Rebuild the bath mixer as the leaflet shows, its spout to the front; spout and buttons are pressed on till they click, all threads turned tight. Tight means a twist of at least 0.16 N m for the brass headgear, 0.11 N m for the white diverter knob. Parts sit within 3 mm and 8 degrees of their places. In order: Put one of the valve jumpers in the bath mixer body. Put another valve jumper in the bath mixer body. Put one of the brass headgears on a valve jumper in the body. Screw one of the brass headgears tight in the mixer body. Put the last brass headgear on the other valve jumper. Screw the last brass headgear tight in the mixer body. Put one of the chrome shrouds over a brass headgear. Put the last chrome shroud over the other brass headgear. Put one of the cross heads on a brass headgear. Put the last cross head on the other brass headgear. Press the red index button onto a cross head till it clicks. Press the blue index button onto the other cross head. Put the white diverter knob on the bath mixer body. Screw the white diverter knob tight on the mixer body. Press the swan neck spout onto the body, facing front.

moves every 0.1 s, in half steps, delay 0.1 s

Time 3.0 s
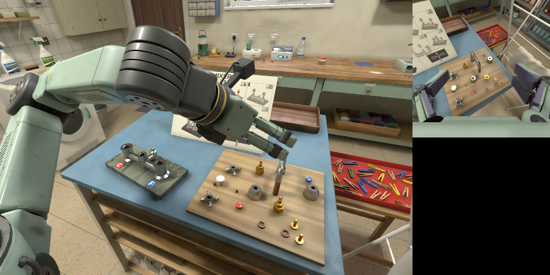C533 R528552339562563547560500420120e415539353

B524486524
B512493512
hold
hold
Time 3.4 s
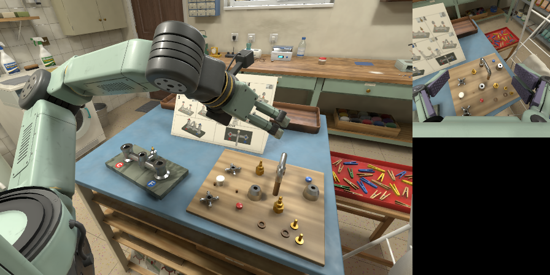C533 R529552348560563549564500423120e415539358

hold
hold
hold
hold
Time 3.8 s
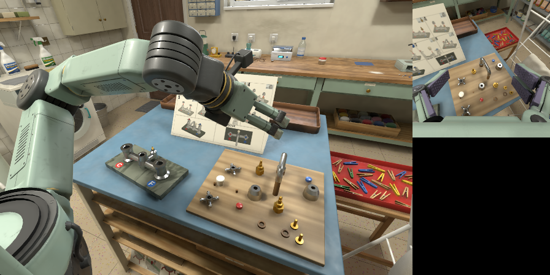C533 R529552348560563550564500423120e415539357

R504508495500504506500
R511522491500508513500
R520540483496512524500
R529558476493516534460
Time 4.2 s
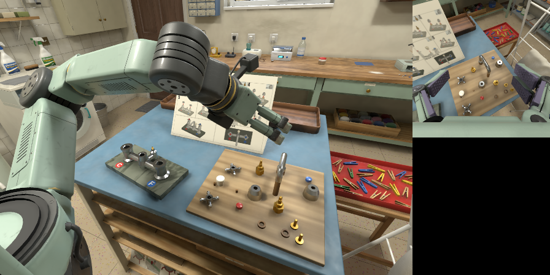C533 R531555346558567547561504421120e417539358

R538574468489518541460e588500520
R543580464484518541460e606522528
R545584460480518542460e611524521
R545584460478518541460
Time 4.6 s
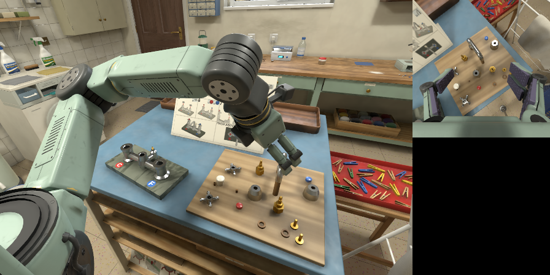C533 R539571339540586533547512412102e434539362

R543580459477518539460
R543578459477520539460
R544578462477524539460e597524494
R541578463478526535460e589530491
